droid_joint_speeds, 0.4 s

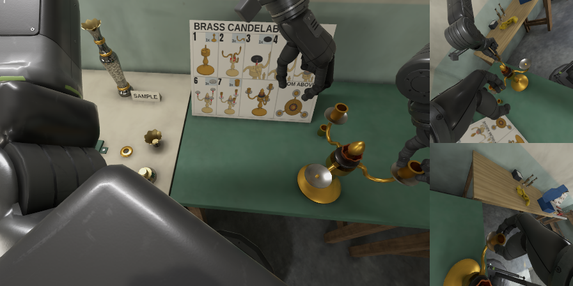R joints 116 21 -120 101 100 -102 165, 434 -170 217, 0 0 -100, -6 -100 0, 22, tips 14 28 124, 24 66 125, 6 65 126, -11 43 56, -22 42 50. L joints 123 43 -118 104 136 -51 -45, 426 100 292, 0 0 -100, -4 100 0, 36, tips 15 -21 124, 24 -73 126, 6 -72 125, -10 -40 66, -22 -39 59. Torso joints 293. Base. Head 35 57. Camera 69 42 608, 41 32 -85, 58 -82 -2

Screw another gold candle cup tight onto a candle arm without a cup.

[0.00, 0.01, 0.01, 0.00, 0.01, 0.00, 0.01, 0.73, 0.001, -0.005, 0.000, 0.001, 0.005, 0.001, 0.000, 0.005, -0.001, 0.000, 0.000, 0.000, 0.000, 0.000, 0.000, 0.00, 0.00, 0.00, 0.01, 0.00, 0.00, 0.00, 0.62, 0.000, 0.000, 0.000, 0.000, 0.000, 0.000, 0.000, 0.000, 0.000, 0.000, 0.000, 0.000, 0.000, 0.000, 0.000, 0.000, 0.000, 0.000, 0.000, 0.00, 0.00]
